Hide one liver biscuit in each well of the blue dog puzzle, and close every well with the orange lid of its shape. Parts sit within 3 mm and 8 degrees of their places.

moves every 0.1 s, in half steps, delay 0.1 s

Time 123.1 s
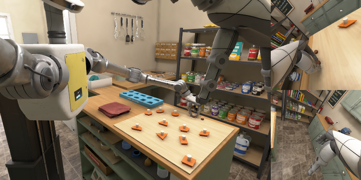C517 R541522310500600500600500499104t509490633i525612635m507613635r489613631e432472277 L604625508505600498413505549007t516468634i517436635m507453578r489456569e495560538

L495456504e500474513
L491436521500502500500
L486426545500504500500
L477434573500504500500
L467452593500504500500
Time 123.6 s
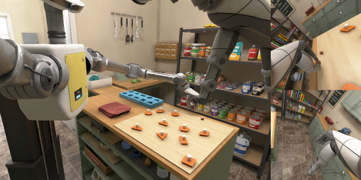C517 R541522310500600500600500499104t509490633i525612635m507613635r489613631e432472277 L602612514505600498414505550007t516467634i517436636m507453576r489456567e493553543

L458476604499506502500
L451492606499510502500
L444498603499512502500
L436498600500512500500
L428498594500512500500
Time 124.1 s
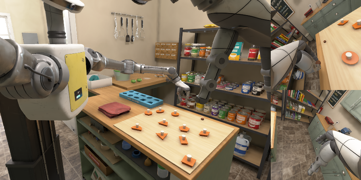C517 R541522311500600500600500499104t509490633i525612635m507613635r489613631e432472277 L591607541505600497418505557007t516467634i517436636m507453576r489456567e483547553

L422498589499514502500
L418498584499516502500e459484524
L413498577500516503500e456480524
L412498569500516503500
L412500559499514502500
